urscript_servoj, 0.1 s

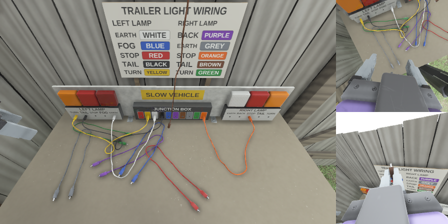R joints 160 28 73 86 -67 -62 66, 519 -33 680, 92 33 -20, 34 -94 0, 11. L joints 151 102 68 122 -26 -134 45, 376 404 303, 32 -20 -93, -54 -84 0, 80. Torso joints 744. Base. Head 0 46. Camera 131 1 621, 69 1 -72, 1 -100 0
servoj([2.7961, 0.4863, 1.2729, 1.4931, -1.1620, -1.0749, 1.1493]) # right
rq_move(225) # right
servoj([2.6373, 1.7794, 1.1839, 2.1214, -0.4461, -2.3458, 0.7770]) # left
rq_move(39) # left
set_torso([0.744])
set_base([0.000, 0.000, 0.0000])
set_head([0.0080, 0.8090])

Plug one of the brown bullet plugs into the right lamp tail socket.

servoj([2.7248, 0.6256, 1.3192, 1.6248, -1.2267, -1.2028, 1.2272]) # right
rq_move(255) # right
servoj([2.6370, 1.7790, 1.1857, 2.1221, -0.4439, -2.3482, 0.7798]) # left
